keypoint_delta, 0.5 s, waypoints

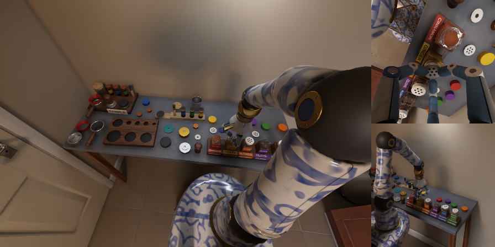R 218 587 343, 0 100 0, 12 0 99, 23, tips 0 -20 133, 16 9 133, -17 10 133. Base. Camera 1519, 0 81 58, 100 0 0

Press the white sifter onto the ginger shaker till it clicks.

R500503500502500518498500481t500509500i491494500m509495500
